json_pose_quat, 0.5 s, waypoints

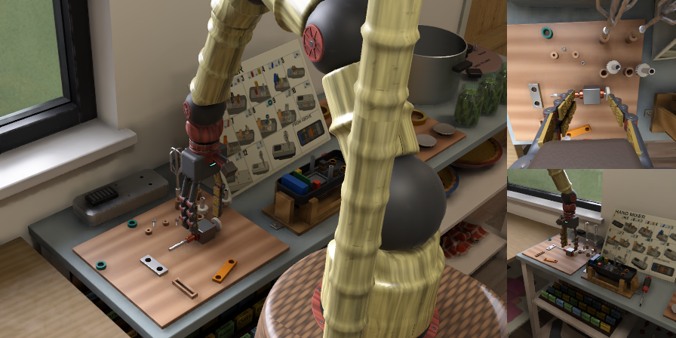R 593 -217 73, 0 0 -100, -6 -100 0, 69. Base. Camera -300 695 1038, 53 -64 -55, -75 -66 5
{"arm": {"position": [0.593, -0.217, 0.073], "rotation": [0.001, -1.000, 0.031, 0.000], "gripper": 0.069}, "base": [0.000, 0.000, 0.000]}

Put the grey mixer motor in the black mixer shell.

{"arm": {"position": [0.594, -0.216, 0.059], "rotation": [0.000, -1.000, 0.030, -0.002], "gripper": 0.045}}
